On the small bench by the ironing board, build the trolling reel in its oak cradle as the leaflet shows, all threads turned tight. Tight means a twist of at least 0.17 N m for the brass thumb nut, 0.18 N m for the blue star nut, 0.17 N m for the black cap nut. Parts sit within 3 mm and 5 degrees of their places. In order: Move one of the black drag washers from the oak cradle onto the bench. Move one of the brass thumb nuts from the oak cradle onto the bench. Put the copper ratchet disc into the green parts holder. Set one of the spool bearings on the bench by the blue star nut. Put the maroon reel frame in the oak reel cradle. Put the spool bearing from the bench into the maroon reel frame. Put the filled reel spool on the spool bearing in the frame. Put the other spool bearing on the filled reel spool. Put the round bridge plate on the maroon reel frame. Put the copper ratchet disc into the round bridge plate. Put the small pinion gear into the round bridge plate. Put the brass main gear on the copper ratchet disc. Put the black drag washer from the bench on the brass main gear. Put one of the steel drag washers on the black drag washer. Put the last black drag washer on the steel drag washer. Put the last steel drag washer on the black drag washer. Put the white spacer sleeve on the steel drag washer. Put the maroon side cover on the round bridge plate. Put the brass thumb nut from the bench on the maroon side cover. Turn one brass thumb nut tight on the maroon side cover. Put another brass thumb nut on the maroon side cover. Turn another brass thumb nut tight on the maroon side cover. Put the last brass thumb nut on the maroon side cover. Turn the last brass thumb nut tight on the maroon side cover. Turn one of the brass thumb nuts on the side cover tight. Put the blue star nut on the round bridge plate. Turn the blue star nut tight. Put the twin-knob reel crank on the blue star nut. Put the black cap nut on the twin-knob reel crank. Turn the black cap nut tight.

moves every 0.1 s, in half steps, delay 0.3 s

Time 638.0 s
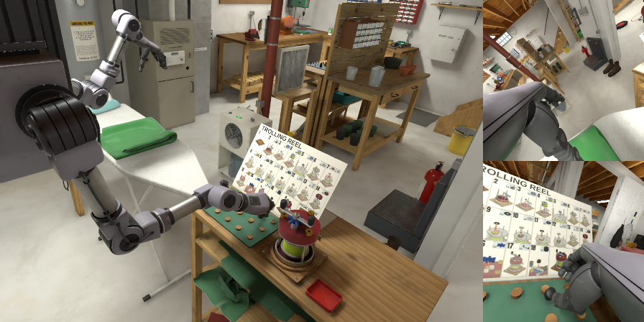C531 R533684477521586546594469516030t515524624i522569625m505569625r489540566l473538559e433653405 L410595602500600500427500432096t515512623i526395624m505394625r484394622l460398603e365609545

R505532515
R504522511
R503510506
hold
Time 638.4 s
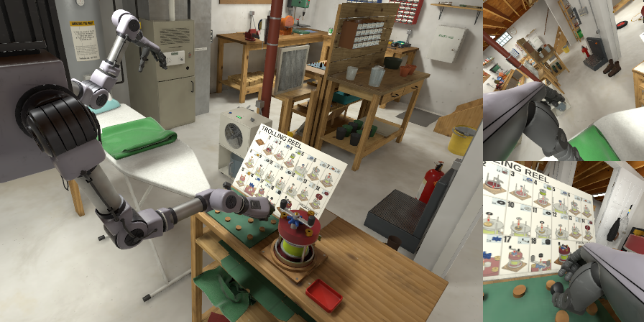C531 R535692481520587546596473509030t515524624i522569625m505569625r489540566l473538559e435652409 L410595602500600500427500432096t515512623i526395624m505394625r484394622l460398603e365609545

hold
Rt500501500m500498500
Rt500504500i500496500m500495500
hold
Rt500504500m500495500
Rt500503500i500496500m500495500
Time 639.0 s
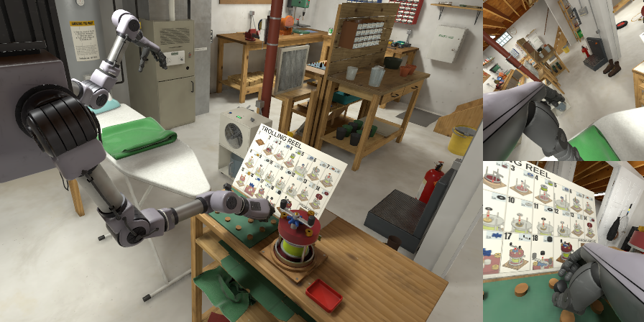C531 R535694482520586546596473509029t515525624i522569625m505569625r489540566l473538559e436652411 L410595602500600500427500432096t515512623i526395624m505394625r484394622l460398603e365609545

Rt500503500m500495500
Rt499498500i500496500m500499500
Ri500496500
Ri500496500m500501499
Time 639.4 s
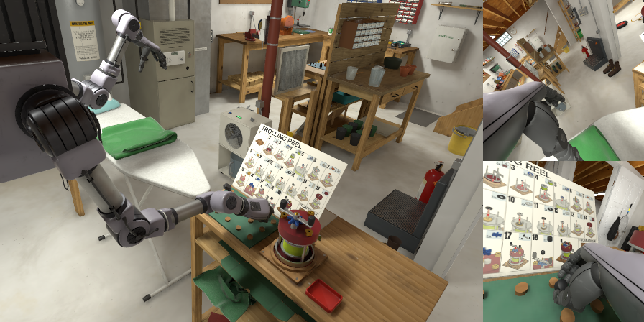C531 R535694482520587546596473509020t516529624i522565625m505563625r489540566l473538559e436652411 L410595602500600500427500432096t515512623i526395624m505394625r484394622l460398603e365609545

Ri500496500
Rt500505499i500499499m500497499
Rt501513497i500496498m500493498r500501498l500500498
Rt502521494i499493497m500490496r500500497
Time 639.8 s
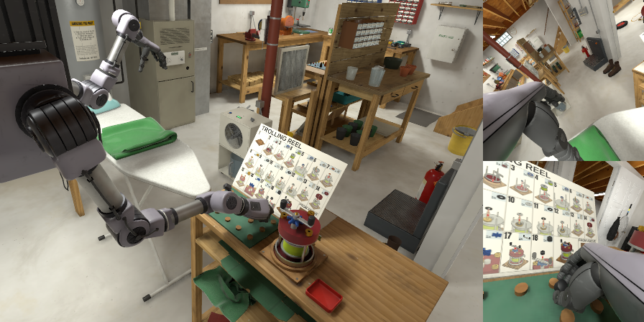C531 R535694482521586546596473509019t515528624i522561625m505562625r489540566l473538559e436652411 L410595602500600500427500432096t515512623i526395624m505394625r484394622l460398603e365609545

Rt502517495m500492497l500500497
Rt501513496i500494498r500500497
Rr500500497l500500498
Rt501512497l500500498
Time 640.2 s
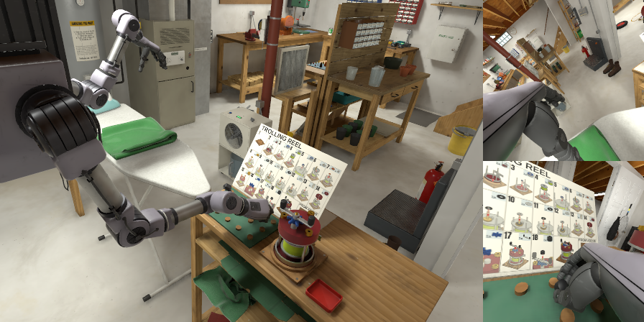C531 R535694482521587546596473509015t515530624i522560625m505561625r489540564l473538558e436652411 L410595602500600500427500432096t515512623i526395624m505394625r484394622l460398603e365609545

Rr500500497l500500498
hold
R500496500t501513496r500501497l500501498
R500480500
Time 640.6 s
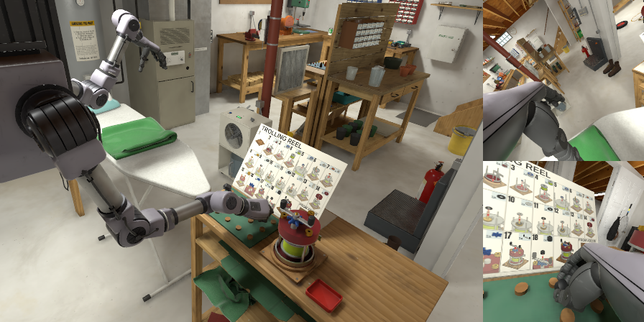C531 R535694482521586546596473509015t515530624i522560625m505561625r489540560l473538555e436652411 L410595602500600500427500432096t515512623i526395624m505394625r484394622l460398603e365609545

R500458500
R500432500r500501499l500501498
R500412500
R502396500
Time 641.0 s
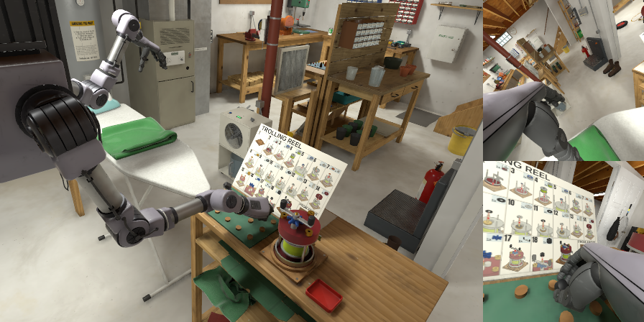C531 R535691482521586546596473509015t515530624i522560625m505561625r488541557l473539553e436652411 L410595602500600500427500432096t515512623i526395624m505394625r484394622l460398603e365609545

R504390497498498500500t501514496r500501499l500501499
R513392492496490501500t501516495i499493498m500491496
R521400482492480501500t502518494i499492497m500490496
R532426474490472502500t502519494
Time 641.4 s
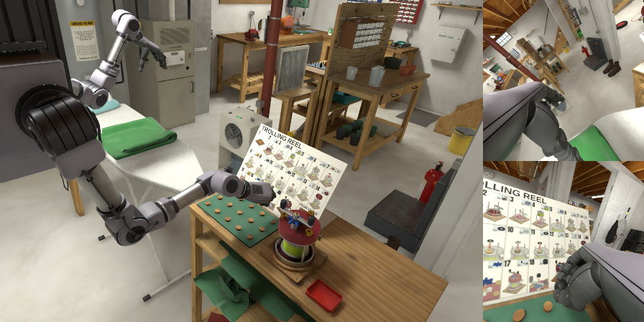C531 R535673482521586546596472509015t515530624i522560625m505561625r488542556l472539551e435652412 L410595602500600500427500432096t515512623i526395624m505394625r484394622l460398603e365609545

R535452470488466502500t502517495i499492498m500491496
R537472467486464502500t501515496i500494499m500492497
R537476467488464500500t502517495i499493498m500491496
R537480467488466500500t502519494i499491497m500490496
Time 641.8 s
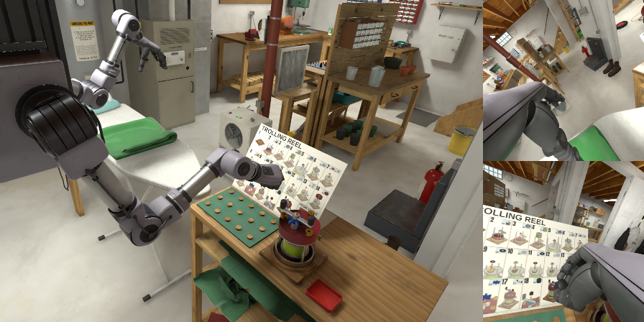C531 R540655478513589544593474525015t515530624i522559624m505560625r488543556l472540550e445649410 L410595602500600500427500432096t515512623i526395624m505394625r484394622l460398603e365609545

R535482468488466500500
R535478466488464500500t501517495i499492497m500491496
R530480464488464500500t502519494m500490496
R526480463487466498500
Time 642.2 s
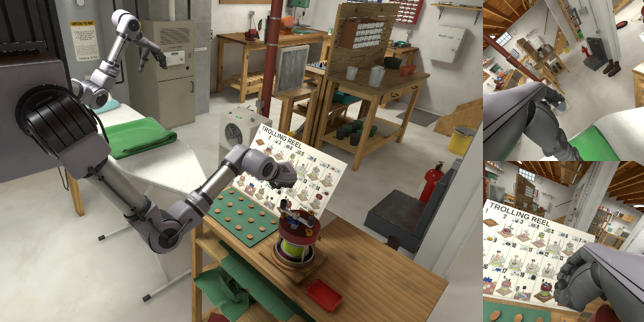C531 R547650471503593537584478550015t515530624i522560625m505561625r488543556l472540550e461644400 L410595602500600500427500432096t515512623i526395624m505394625r484394622l460398603e365609545

R522480464489466498500m500490495
R520480460489464498500t502516495i499493498m500491496
R518480460489464496500t502518494i499492497m500490495
R513478459489464494500t502519494
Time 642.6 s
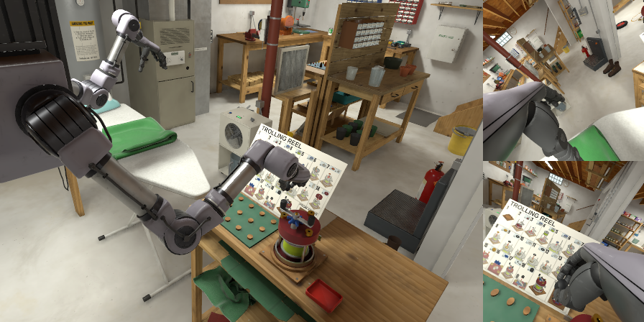C531 R552646463495596528568483571015t515531624i522560625m505561625r488543556l472540550e474636392 L410595602500600500427500432096t515512623i526395624m505394625r484394622l460398603e365609545

R509478458489464494500t501516495i499493497m500491496
R504480455489464494500t501514496i500494498m500493497
R500482455491466493500t501513496i500495498
R500482453491466493500
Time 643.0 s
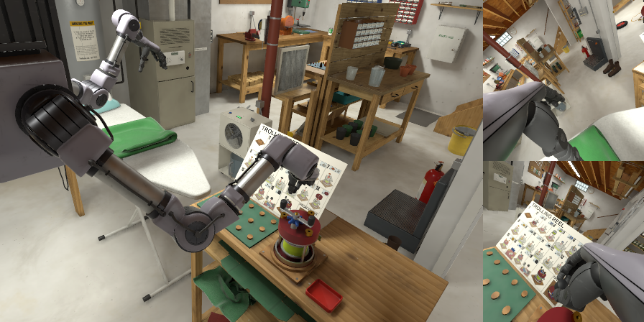C531 R555642454493598519547487588014t515530624i522559625m505560625r488543556l472540550e483628386 L410595602500600500427500432096t515512623i526395624m505394625r484394622l460398603e365609545

R498482454491466493500
R497480456491466493500t501515495i500493498m500492496
R496480454490464491500t501513496i500494498m500493497
R496484454490464491500
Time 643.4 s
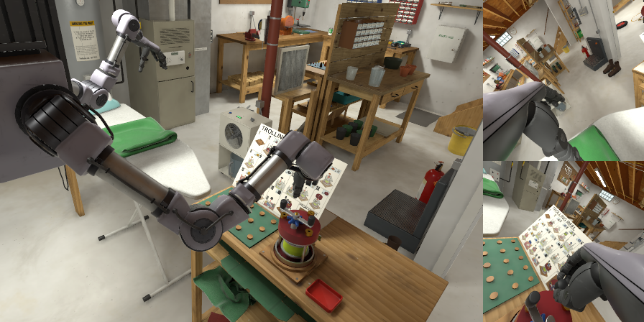C531 R556638445494599510523492597015t515530624i522560625m505561625r488543556l472540550e488622381 L410595602500600500427500432096t515512623i526395624m505394625r484394622l460398603e365609545

R497490458491468493500t501515496m500492497
R497514472493480497500t501514496
R498536488496490499500t501513496
R498532498
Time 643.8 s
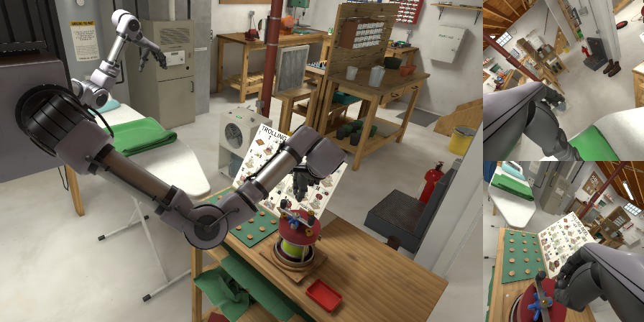C531 R555635435499600503497497600015t515530624i522560625m505561625r488543556l472540550e491616377 L410595602500600500427500432096t515512623i526395624m505394625r484394622l460398603e365609545

R500512500500500500500i500495499
hold
hold
hold
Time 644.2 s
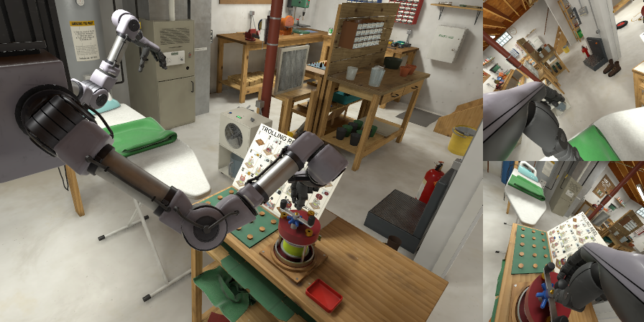C531 R555639432500600500490500599015t515530624i522560625m505561625r488543556l472540550e491616376 L410595602500600500427500432096t515512623i526395624m505394625r484394622l460398603e365609545

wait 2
R500510498502500500500
R500520498504500501500
R499524496506500501500
R500522498506500501500
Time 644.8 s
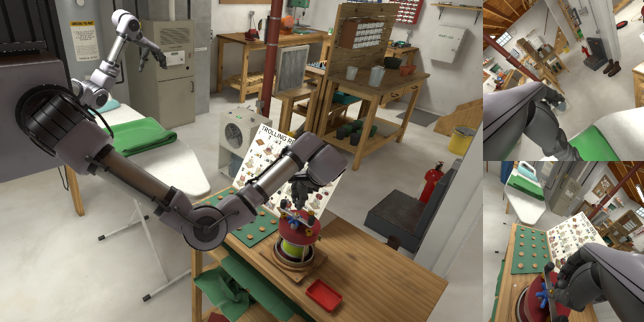C531 R555639432500600500490500600015t515530624i522560625m505561625r488543556l472540550e491616376 L410595602500600500427500432096t515512623i526395624m505394625r484394622l460398603e365609545

R500514498
hold
hold
R500502500
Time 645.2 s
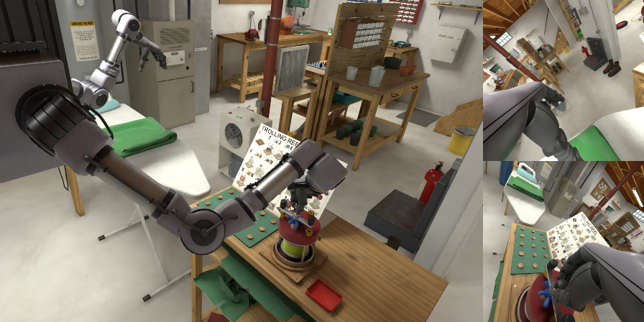C531 R555644432500600504490496599015t515530624i522560625m505561625r488543556l472540550e490617374 L410595602500600500427500432096t515512623i526395624m505394625r484394622l460398603e365609545

R500504500500500502500
R500506500
R500504500
R500506500
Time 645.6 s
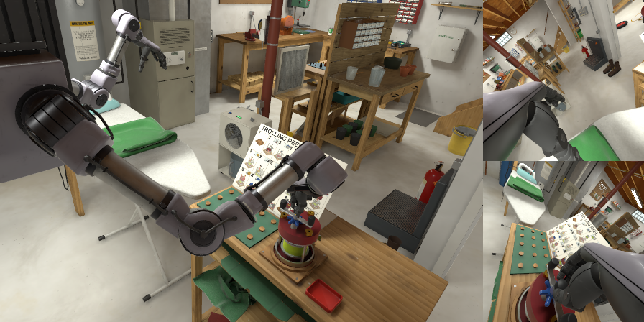C531 R555645432499600504490496599015t515530624i522560625m505561625r488543556l472540550e490618374 L410595602500600500427500432096t515512623i526395624m505394625r484394622l460398603e365609545

hold
hold
R500502500t500513496i500494498
Rt500512497
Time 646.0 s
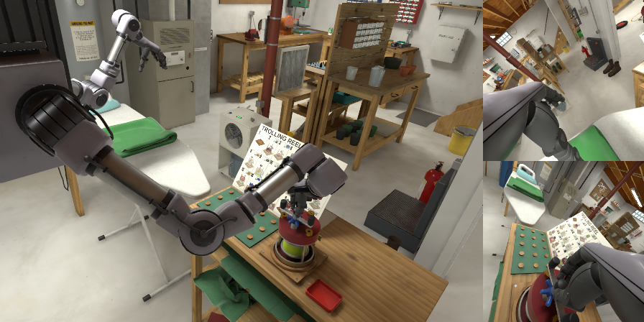C531 R555646432499600505490495599015t515530624i522560625m505561625r488543556l472540550e490618374 L410595602500600500427500432096t515512623i526395624m505394625r484394622l460398603e365609545

hold
Rt500515496i500493498m500491496
Rt501517495m500490496
R500502500500506500500t501519494i499492497m500489495
R500502500500530500500
R500502500500558500500
R500504502498590500500
R500504502498610500500
R500502502500622498500
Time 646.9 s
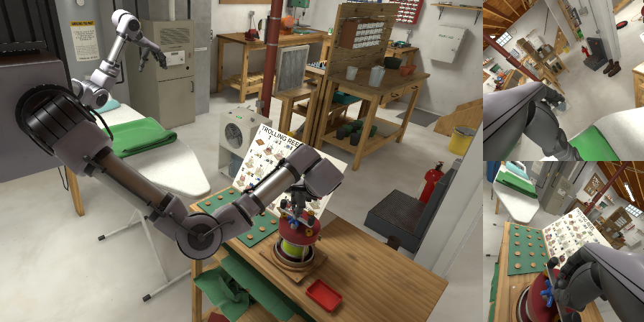C531 R555646432499600504504496600014t515530624i522559625m505560625r488543556l472540550e488619372 L410595602500600500427500432096t515512623i526395624m505394625r484394622l460398603e365609545

R502502502502622498500
R502502502502622498500
R504502501500620498500
R502502502498604498500
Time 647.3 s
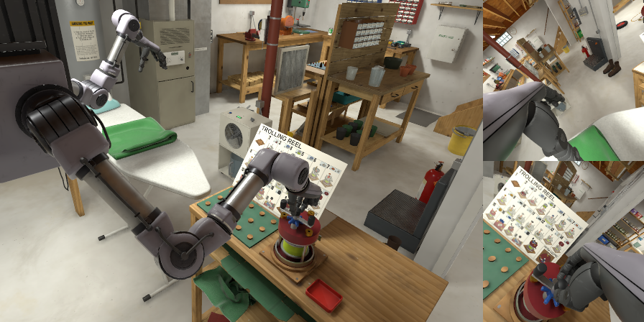C531 R555646432502600503572497569014t514530624i522559625m505560625r488543556l472540550e479627366 L410595602500600500427500432096t515512623i526395624m505394625r484394622l460398603e365609545

R502502502496582501500t502515495i500494498m500493497
R500502500498548500500t501505499i500498500m500497499
Rt501500500i500501500m500501500
R500502500t500499500i500501500
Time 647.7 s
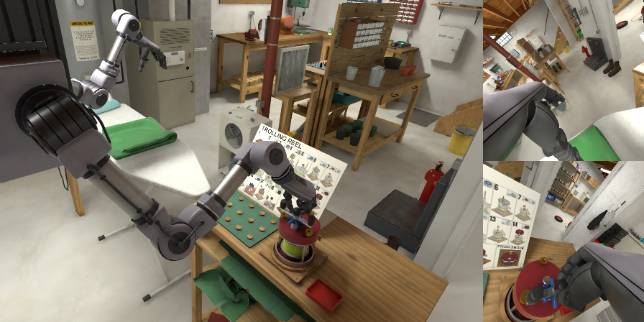C531 R556646432504600501600496497014t514530624i522559624m505560625r488543556l472540550e471639389 L410595602500600500427500432096t515512623i526395624m505394625r484394622l460398603e365610545

Ri500501500m500501500
Ri500501500
Rt500498500i500503500m500502500
Rm500502500
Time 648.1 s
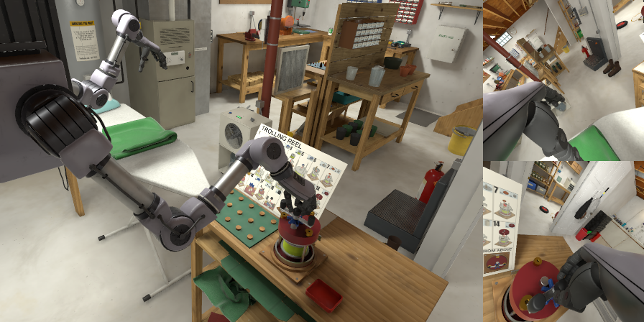C531 R556646432504600500599496484018t514528624i522560625m505562625r488543556l472540550e470639397 L410595602500600500427500432096t515512623i526395624m505394625r484394622l460398603e365609545

Rm500502500
Ri500502500m500502500r500499502l500499502
Rt501501500i500503500m500502500r500498506l500499504
Rr500497507l500499505
Rm500501500r500498506l500499505
Rr500500505l500499504
Rl500499504
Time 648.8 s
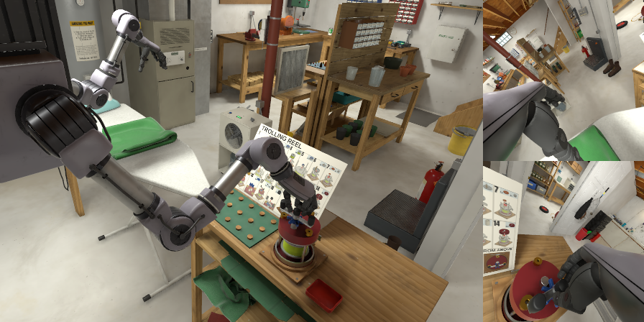C531 R556646432504600500599496484024t514526624i522564625m505565625r488542558l472539552e470639397 L410595602500600500427500432096t515512623i526395624m505394625r484394622l460398603e365609545

R500500500500496500500
R500500500500472500500r500500501
R500500498498442500500
R499498496498410502500
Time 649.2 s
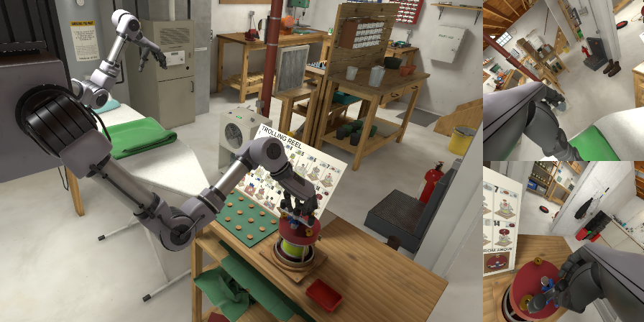C531 R556646432504600500599496484024t515527624i522566625m505566625r489540565l473538558e470639397 L410595602500600500427500432096t515512623i526395624m505394625r484394622l460398603e365609545

R499498496501388504500
R497496496501380504500
R497496496500378502500
R498496498500378502500
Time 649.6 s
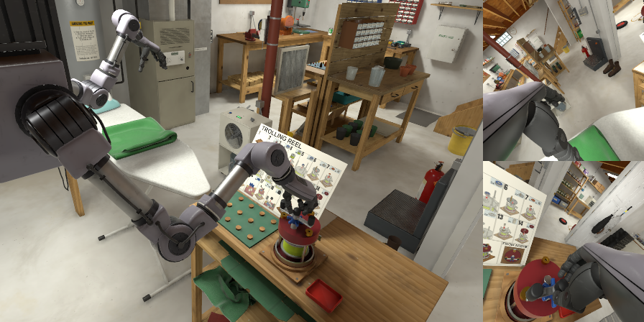C531 R556646432503600500598497521024t515527624i522566625m505566625r489540566l473538559e472638385 L410595602500600500427500432096t515512623i526395624m505394625r484394622l460398603e365609545

R500496498500382502500t500501500m500499500
R500496500502398502500t500504500i500497500m500497500
R500496500502422502500
R500496500500482502500t500502500i500501500m500499500
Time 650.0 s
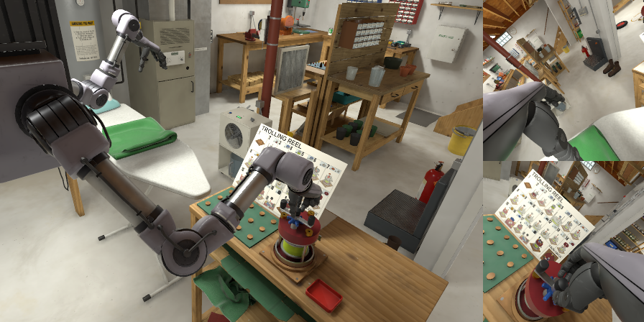C531 R555646432501600499547500588024t515527624i522566625m505566625r489540566l473538559e482625367 L410595602500600500427500432096t515512623i526395624m505394625r484394622l460398603e365609545

R500498502500542502500t500508498i500498500m500496499r500500498l500500499
R500502500498588500500t501515495i500495498m500494497r500500497l500500497
R500502502500610500500t502516495i499493498m500493497
R499500504502618498500t502513496m500493497r500500497
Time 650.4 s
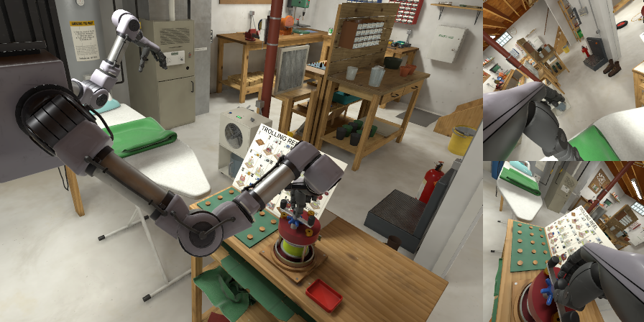C531 R555645432500600500499500600020t515529624i522564625m505564625r489540566l473538559e488619374 L410595602500600500427500432096t515512623i526395624m505394625r484394622l460398603e365609545

R501498504502624498500m500494498r500500497l500500498
R503498504500624498500l500500498
R503498504500618498500t501509498i500496500m500496499
R503498504498604498500t500503499i500499500m500499500r500500501l500500501
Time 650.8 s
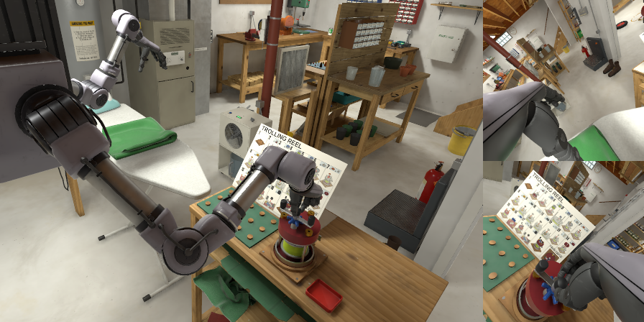C531 R555646431499600499564501577015t515532623i522563624m505563624r489540563l473538557e480627368 L410595602500600500427500432096t515512623i526395624m505394625r484394622l460398603e365609545

R502498502498576500500t500501500i500501500m500501500
R500498502498520500500t501500500m500501500
R500500500498460498500i500502500m500501500
R500500498498414498500
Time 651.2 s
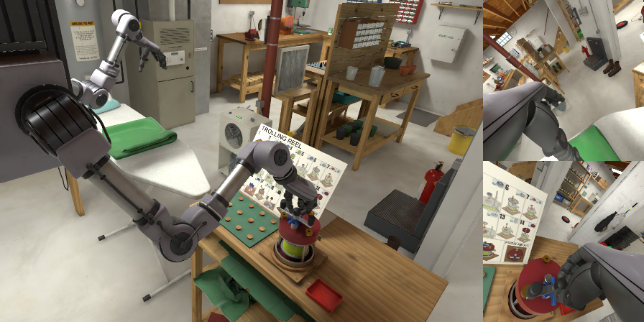C531 R555646432500600501600500505016t514531624i522563625m505562625r489540561l473538555e473638390 L410595602500600500427500432096t515512623i526395624m505394625r484394622l460398603e365610545

R500500498500390500500t500501499
R500498498502378502500i500499500
R498498498502376502500
R498498498502380502500
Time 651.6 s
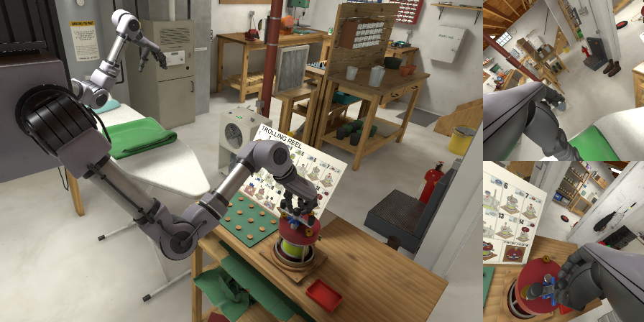C531 R555646432500600499598500521019t515530624i522564625m505564625r489540562l473538556e473637385 L410595602500600500427500432096t515512623i526395624m505394625r484394622l460398603e365609545

R500498498504380501500t500498501i500501501m500501501r500500504l500499503
R502496498504398501500
R500496500504424501500t501507499i500498500m500496499r500500502l500500502
R500498502502484500500t502517495i499492497m500491496r500500497l500501498
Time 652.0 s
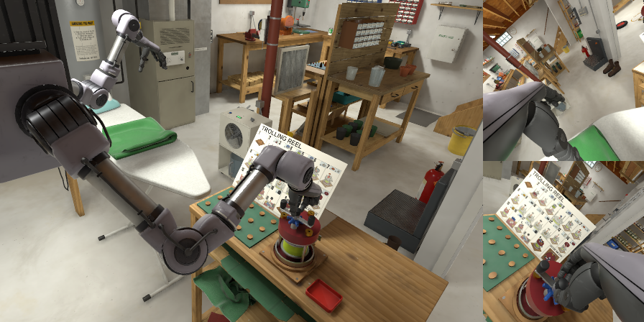C531 R555646432500600498547502588019t515530623i522564625m505564625r489540562l473538556e482625368 L410595602500600500427500432096t515512623i526395624m505394625r484394622l460398603e365609545

R500500500500542500500t502519494i499491497m500490496r500500497l500500497
R498502500498586500500t501515495i500494498m500493497r500500497l500500497
R500500502500610500500t501512496i500495499m500494498r500500497l500500498
R501500504502620500500t501511497l500500498
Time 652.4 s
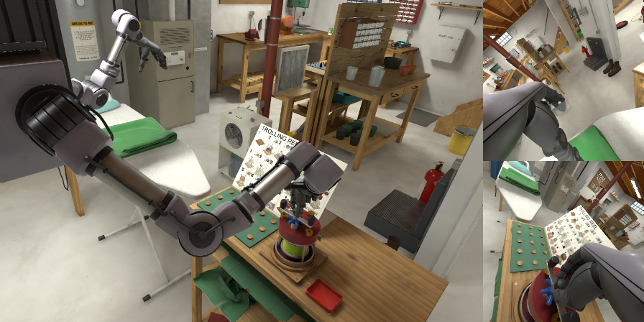C531 R555646431500600500500500600017t515531624i522562625m505562625r489540564l473538558e488619373 L410595602500600500427500432096t515512623i526395624m505394625r484394622l460398603e365609545

R501500504502622500500t501510497i500496499m500495498r500500497l500500498
R502500502500624500500r500501497l500501498
R502500502498620498500t501507498i500498499m500497499r500500498l500500499
R502500502498602498500t500503500i500499500m500499500r500500501
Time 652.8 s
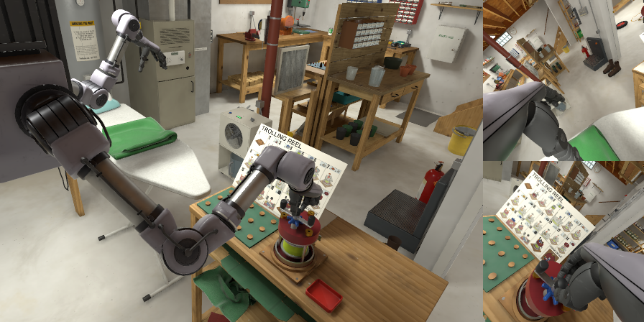C531 R555646432499600500565501576015t515532624i522562625m505562625r489540560l473538555e480627368 L410595602500600500427500432096t515512623i526395624m505394625r484394622l460398603e365609545

R500498502498576498500t500501500i500501500m500501500l500499501
R500498500498518500500t501500500
R500500500498460500500t501500500i500501500m500501500r500500501l500500501
R499502496498414500500t500499500i500501500m500501500
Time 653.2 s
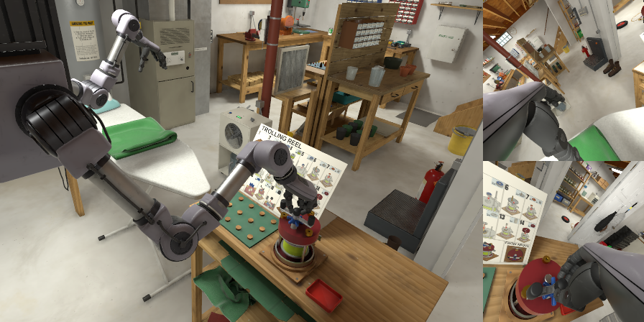C531 R555646432500600501600500505017t515531624i522562624m505562625r488541558l473538553e472638390 L410595602500600500427500432096t515512623i526395624m505394625r484394622l460398603e365610545

R498500498500390500500i500502500m500501500
R498498498500382500500t499499499i500501500
R498498498502380500500
R500500498502378502500t500499500i500501500m500501500r500500502l500500502
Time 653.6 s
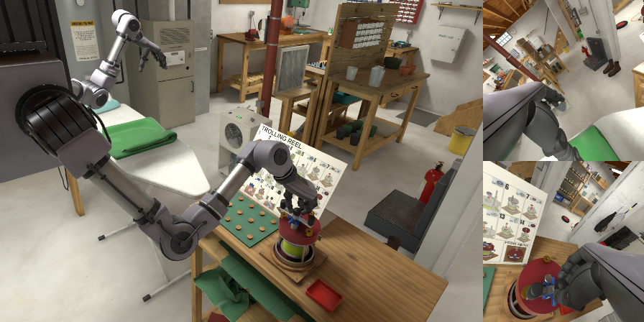C531 R555646432500600500597500522019t515529624i522563625m505564625r489540560l473538554e474637385 L410595602500600500427500432096t515512623i526395624m505394625r484394622l460398603e365609545

R502498498502380502500t500500501i500501501m500499501r500500506l500500505
R500496500504396501500t500499501i500502501m500500501
R500496500504422501500t501507499i500497500m500496499r500500503l500500502
R500498500502484502500t500502500i500499500m500498500r500500501l500500501
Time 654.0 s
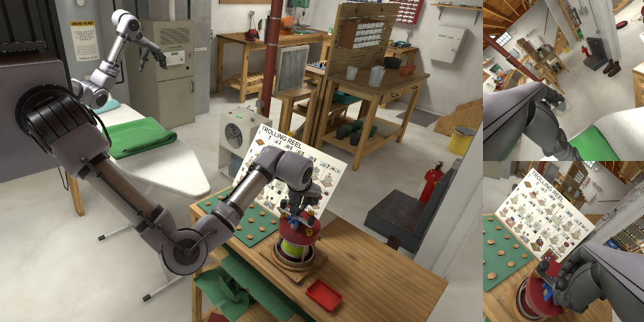C531 R555646432500600498548502588021t515528624i522565625m505565625r489540560l473538555e482625368 L410595602500600500427500432096t515512623i526395624m505394625r484394622l460398603e365609545

R500500502500542502500t501504499i500498499m500498499
R498502500498586500500t501508498i500497499m500497499r500500498l500500499
R500502502500608500500t501511497i500495499m500495498r500500497l500500497
R500500502500618500500m500494498
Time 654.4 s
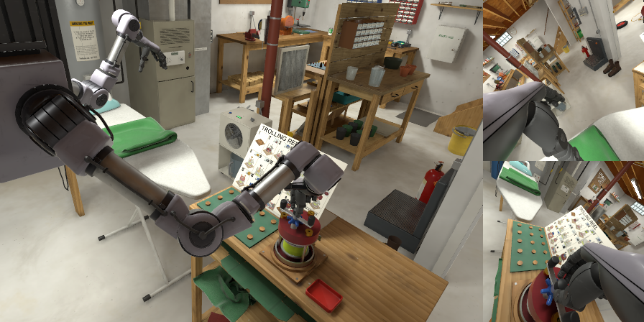C531 R555646432500600500500500600019t515529624i522564625m505563625r489540565l473538559e488619374 L410595602500600500427500432096t515512623i526395624m505394625r484394622l460398603e365609545

R501500504500620498500r500500497l500500497
R500500502500624498500r500500497l500500498
R502498502500620498500t501506498i500498499m500496498r500500498
R502498502498602498500t501502500i500499500m500499500r500500501l500500501
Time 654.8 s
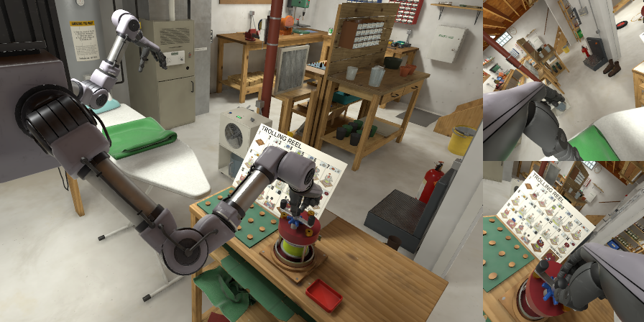C531 R555646432499600500564501577016t515532624i522563625m505563625r489540563l473537557e480627368 L410595602500600500427500432096t515512623i526395624m505394625r484394622l460398603e365609545

R500498502498580498500t501500500i500501500m500501500r500500502
R500498500498548500500t501500500
Rt500500499i500502500m500501500
R500500500498504500500t500499500m500501500
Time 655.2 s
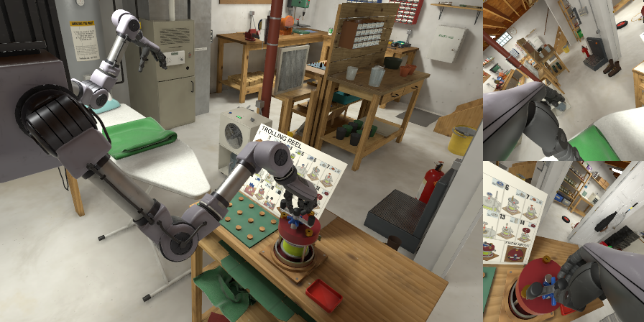C531 R555646432500600501600500505017t514531624i522562625m505562625r489540561l473537555e472638390 L410595602500600500427500432096t515512623i526395624m505394625r484394622l460398603e365610545

Ri500502500
Rt500499500i500501500m500501500
hold
R500500500500496500500t500499500i500501500m500501500r500500502l500500501
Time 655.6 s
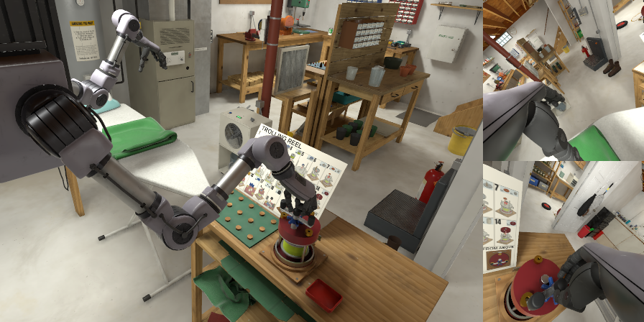C531 R555646432500600501599500484020t515529624i522564625m505564625r489540562l473538556e472638397 L410595602500600500427500432096t515512623i526395624m505394625r484394622l460398603e365609545

R500500500500472500500r500500503l500500502
R500500498500440500500t500499500m500501500l500500502
R500500498500410500500m500501500r500500502l500500502
R498500498500390500500
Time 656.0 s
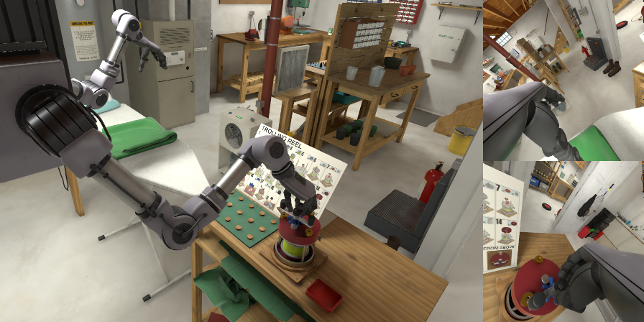C531 R555646432500600500599500486022t515528624i522566625m505565625r489540563l473538557e471638397 L410595602500600500427500432096t515512623i526395624m505394625r484394622l460398603e365609545

R498500498500382500500
R498498498502378502500
R498498498502376502500
R500496498504382501500i500499500m500498500
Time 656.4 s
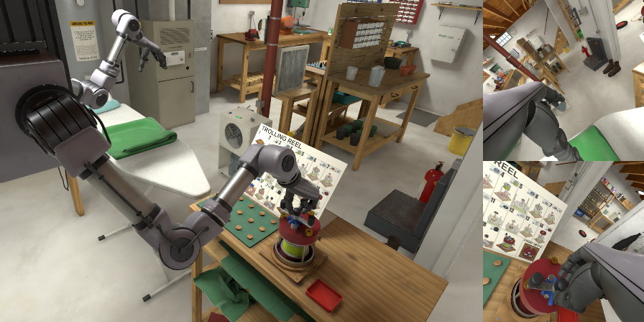C531 R555646432500600499586501550024t515528624i522566625m505566625r489540566l473537559e475635379 L410595602500600500427500432096t515512623i526395624m505394625r484394622l460398603e365609545

R500498498504400501500t501501500m500499500
R500498500504424501500t501506499i500497500m500496499r500500499
R500500500502480502500t500500501i500499500m500499500r500500501
R500500502500542502500t500502501i500498500m500498500
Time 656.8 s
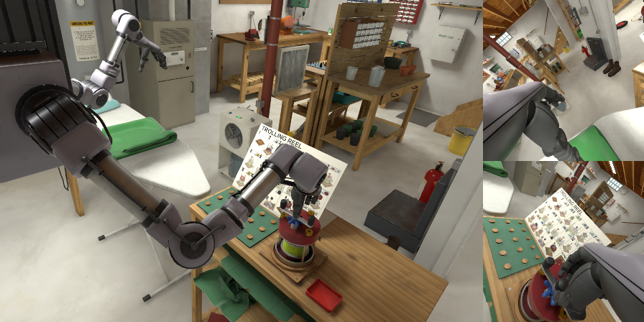C531 R555646432500600499519501598023t515528624i522566625m505566625r489540566l473538559e485623369 L410595602500600500427500432096t515512623i526395624m505394625r484394622l460398603e365609545

R500502500498588500500t501508498i500497499m500497499r500500499l500500499
R498500502500608500500t501516495i499492498m500492497r500500497l500500497
R498500502502620498500
R501500504500620498500t501510497r500500497
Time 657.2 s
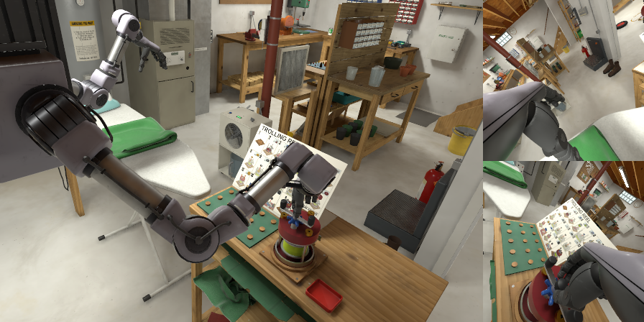C531 R555646432499600499519501598020t515529625i522564625m505564625r489540566l473538559e487621371 L410595602500600500427500432096t515512623i526395624m505394625r484394622l460398603e365609545

R503498504500622500500t502509498i500495499m500493498r500500497l500500498
R502498502500620500500t502506498i500497499m500495498r500500498
R500498502498606498500t501503500i500499500m500499500r500500501l500500499
R500498502496576499500t500501500i500501500m500501500r500500502l500500501
